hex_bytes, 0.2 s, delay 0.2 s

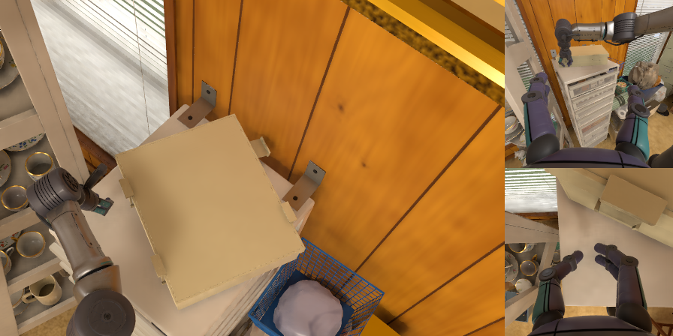R -185 991 433, 25 91 34, 81 0 -58, 12, tips 0 -12 96, 8 11 97, -8 11 97. L -466 871 178, 92 7 38, 37 14 -92, 83, tips 0 50 96, 8 -49 97, -8 -49 97. Camera 1032, 9 88 46, 100 -10 0

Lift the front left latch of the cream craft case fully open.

8D483871D800800800DB0800800800800800800800800800800800800800800800000800800800800800800800800800
